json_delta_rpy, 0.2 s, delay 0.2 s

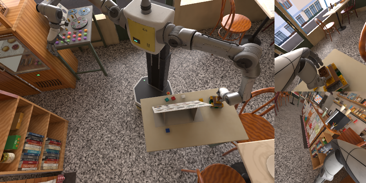R 503 -437 556, 0 0 -100, 100 0 0, 104, tips 9 -10 133, 25 112 135, 6 113 135, -11 113 131. L 16 678 131, 0 0 -100, 87 49 0, 38, tips 14 -23 133, 26 -77 135, 7 -77 135, -11 -46 62. Base. Camera 750 503 1268, -32 -34 -88, -58 81 -11

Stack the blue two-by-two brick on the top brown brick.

{"right": {"position": {"x": -0.1, "y": -0.6, "z": -0.2}}, "left": {"position": {"x": 35.3, "y": 12.3, "z": 12.1}, "rotation": {"roll": 0.1, "pitch": -0.1, "yaw": -4.6}, "grip": 0.38, "ring": {"ring_x": 0.0, "ring_y": 0.5, "ring_z": 1.2}}}
